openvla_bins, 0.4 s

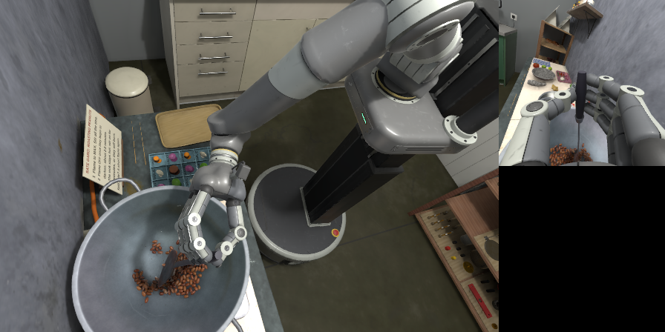R -76 160 505, -11 90 -42, -85 -30 -42, 10, tips 0 -19 176, 30 14 177, 0 14 177, -30 14 178. Base. Camera 950, 18 -48 -86

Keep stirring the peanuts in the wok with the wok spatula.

150 120 104 137 151 117 0 128 128 128 128 128 128 128 128 128 128 128 128 128 128 128
